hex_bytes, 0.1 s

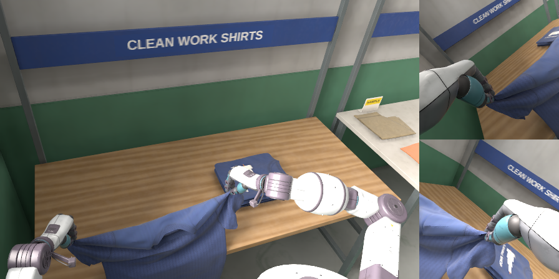R 162 993 944, -22 94 27, -59 -35 73, 0, tips 20 52 154, 29 68 156, 6 63 154. L -388 1018 710, 0 93 36, 3 36 -93, 0, tips 21 -49 154, 30 -63 155, 6 -63 155. Base. Camera 1262, 5 62 78, 100 -8 0

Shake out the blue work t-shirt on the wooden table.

7CF85F8928347EE81FFFF8008008008008008008008008007DD7A5881800800800FFF800800800800800800800800800800800800
